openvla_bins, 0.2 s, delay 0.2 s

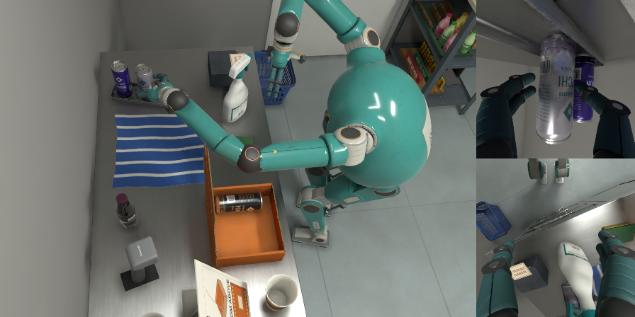R 130 -278 1517, -7 53 85, -22 82 -53, 126, tips 0 -75 146, 12 74 147, -12 74 147. L -327 -268 1585, -57 -36 74, -79 50 -37, 63, tips 0 40 146, 12 -39 147, -12 -39 147. Base. Camera 1307, 7 -53 -85

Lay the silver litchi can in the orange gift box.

128 128 128 128 128 128 255 128 128 128 128 128 128 128 128 128 128 128 128 128 128 128 94 128 125 128 128 132 128 128 131 128 128 128 128
